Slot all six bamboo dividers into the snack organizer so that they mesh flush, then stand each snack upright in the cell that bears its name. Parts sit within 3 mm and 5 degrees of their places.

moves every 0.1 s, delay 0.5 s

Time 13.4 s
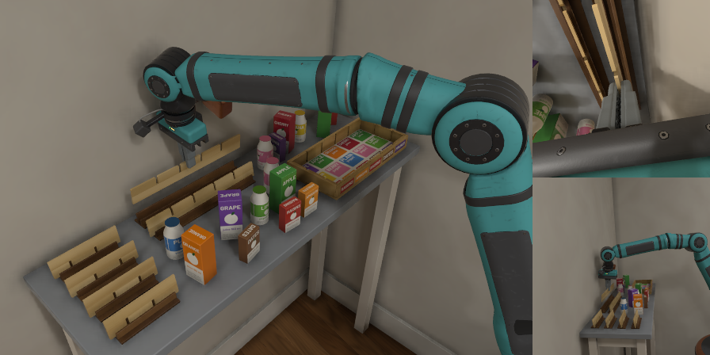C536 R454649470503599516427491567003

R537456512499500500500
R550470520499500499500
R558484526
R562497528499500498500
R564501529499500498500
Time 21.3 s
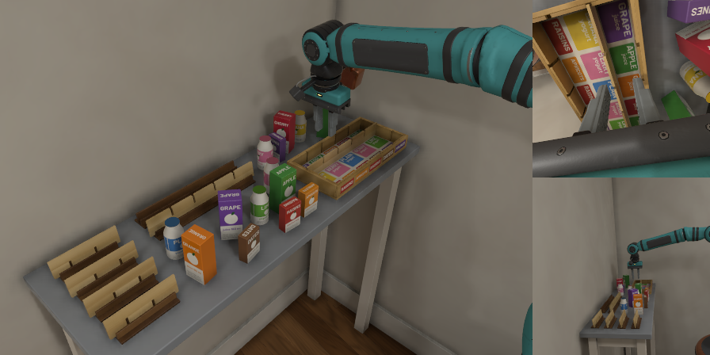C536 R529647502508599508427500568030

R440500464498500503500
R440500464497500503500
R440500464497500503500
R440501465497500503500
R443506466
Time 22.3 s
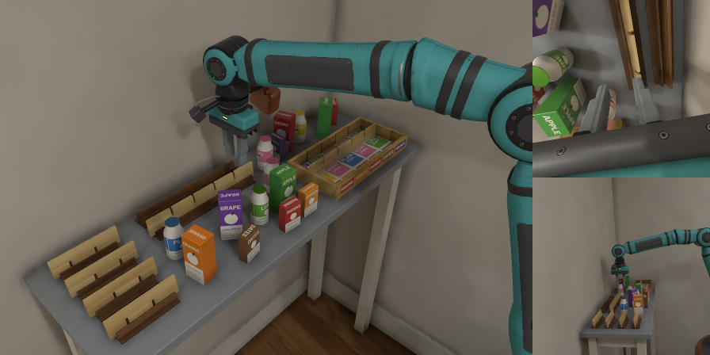C536 R476648470502600502427500568030

hold
hold
hold
hold
hold
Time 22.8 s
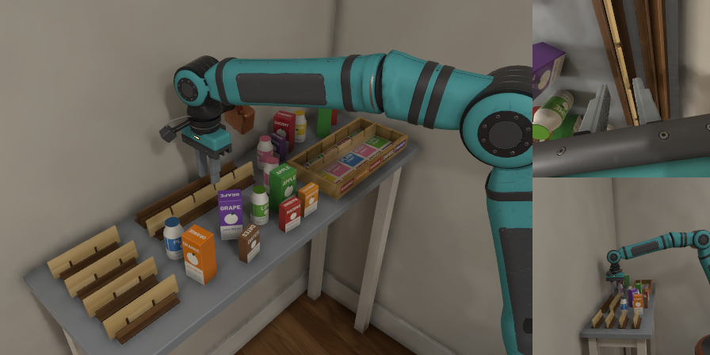C536 R466656464500600500427500568030

R502498501
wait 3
R501509500
R501518501
R501523501
R502519500
R502513499
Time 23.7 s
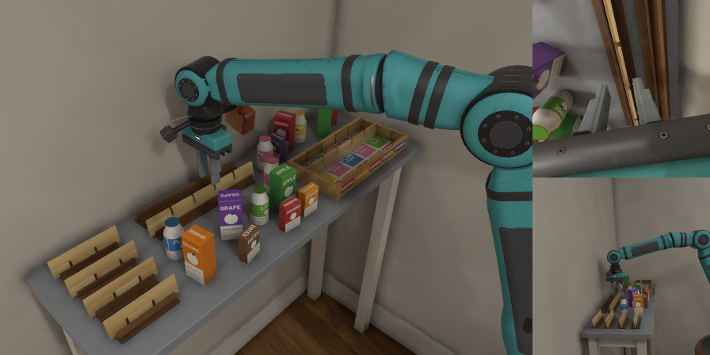C536 R466656465500600500427500568030

R501506499
R501502500
R501500500
R501499500500500500470
hold
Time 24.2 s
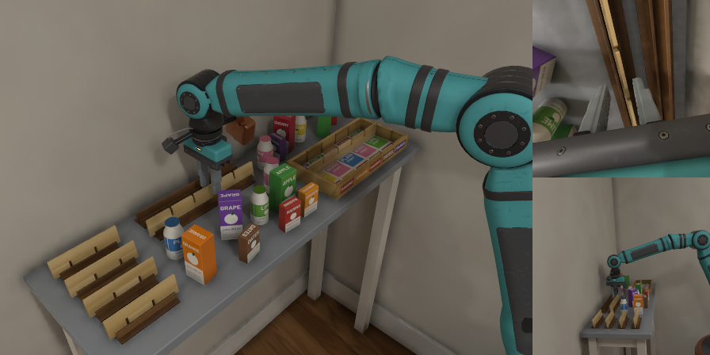C536 R466664465500600500427500568030

hold
hold
hold
hold
R501492500
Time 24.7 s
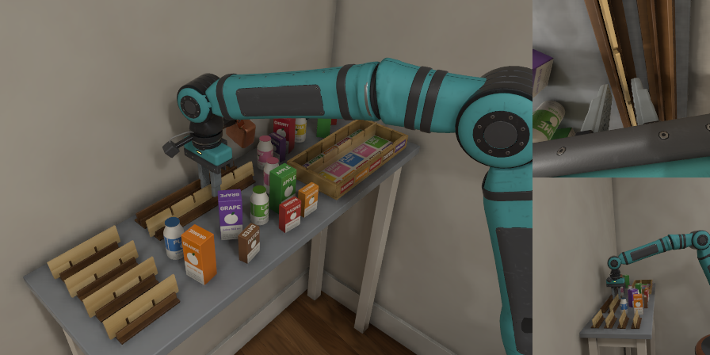C536 R466665465500600500427500568005

R501485500
R502474499
R502467499
R501465499
R501469500
R501479500
hold
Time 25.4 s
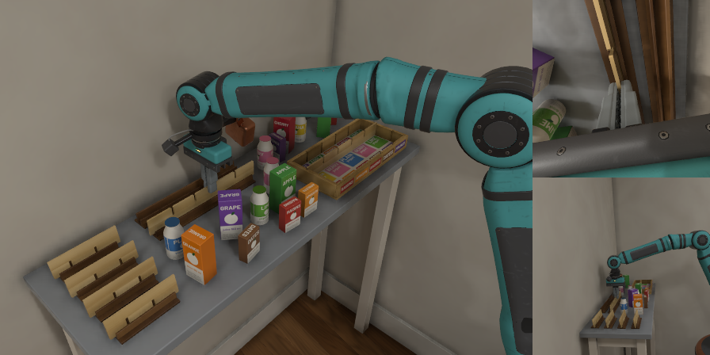C536 R466662465500600500427500568003

hold
hold
R507484502
R515471505
R533467513
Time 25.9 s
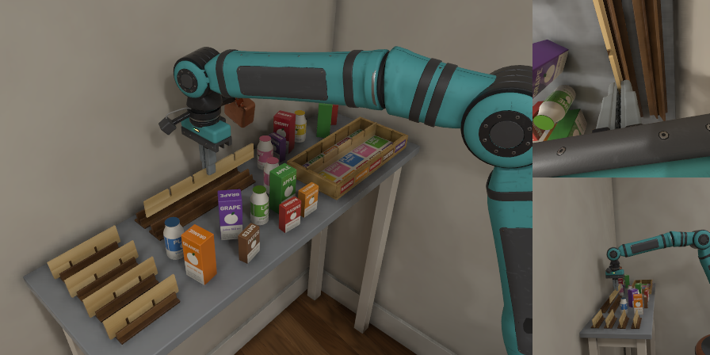C536 R466650465500600500427500568003

R548476520
R559485526
R564489527501500499500
R565491528
R565492527
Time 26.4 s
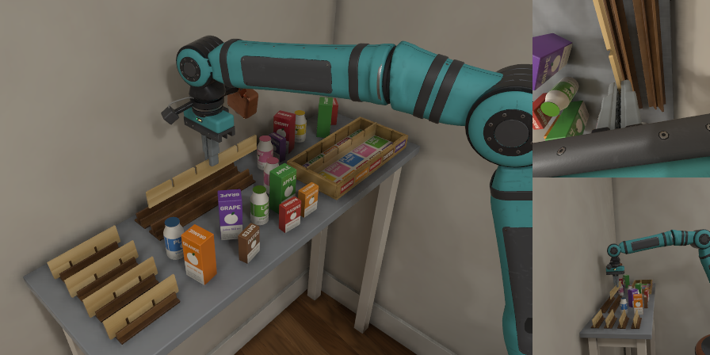C536 R470643467500600500427500568003

R565492528
R564491527
R564491528
R565491527
R565492528
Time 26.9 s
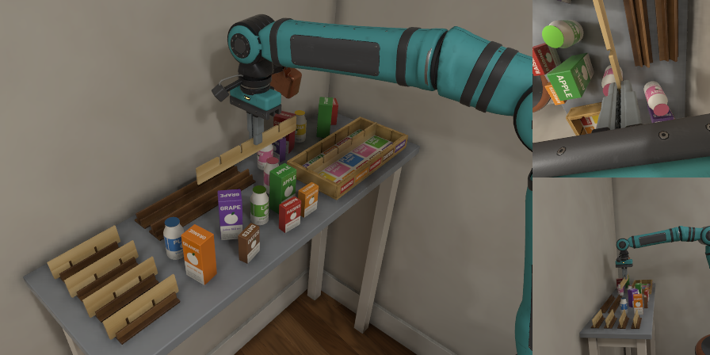C536 R497638479500600500427500568003

R565493527
R564496527501500499500
R563500527
R561507526
R557516525
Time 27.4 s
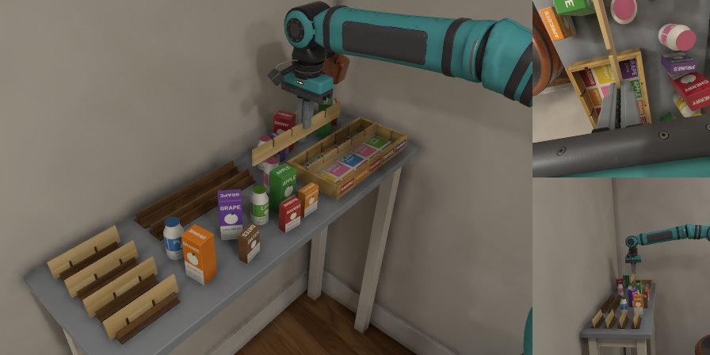C536 R526635492500600500427500568003

R547529520
R535539514
R520540508501499499500
R509532503
R502519500
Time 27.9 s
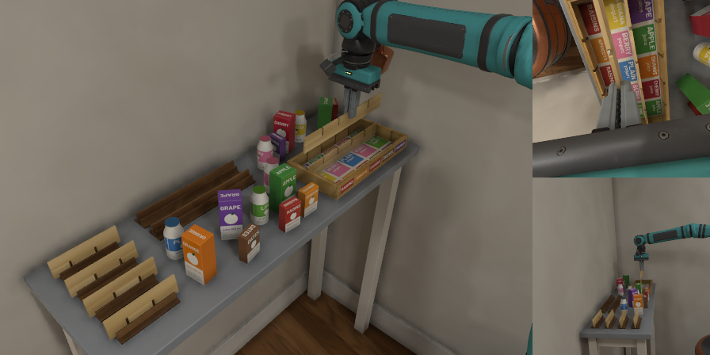C536 R553636504500600501427500568003

hold
hold
hold
hold
hold
